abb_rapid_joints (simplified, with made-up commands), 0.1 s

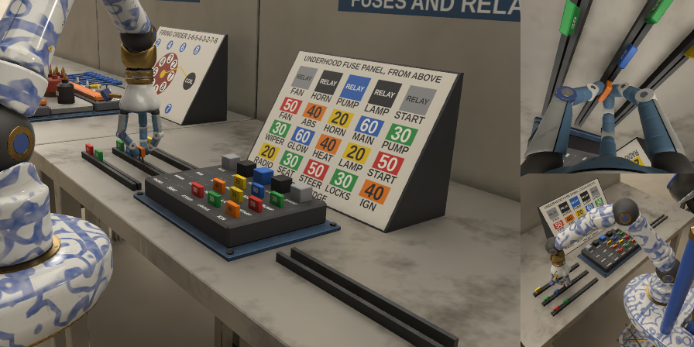R joints -32 30 11 96 -7 55 45, 430 307 920, 0 0 -100, 100 -1 0, 4, tips 0 -13 146, 6 7 143, -6 6 143. Torso joints 496. Base. Camera -113 -846 1258, 58 76 -29, 80 -60 3
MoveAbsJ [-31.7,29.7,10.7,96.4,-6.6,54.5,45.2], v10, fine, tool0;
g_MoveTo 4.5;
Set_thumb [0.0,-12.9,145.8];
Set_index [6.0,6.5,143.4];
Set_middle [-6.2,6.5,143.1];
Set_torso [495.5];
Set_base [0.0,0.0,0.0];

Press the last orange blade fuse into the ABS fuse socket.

MoveAbsJ [-30.7,26.6,11.0,95.3,-5.9,58.7,43.9], v150, fine, tool0;
g_MoveTo 0.0;
Set_thumb [0.0,3.9,136.8];
Set_index [-4.0,-5.5,135.4];
Set_middle [3.8,-5.5,135.0];
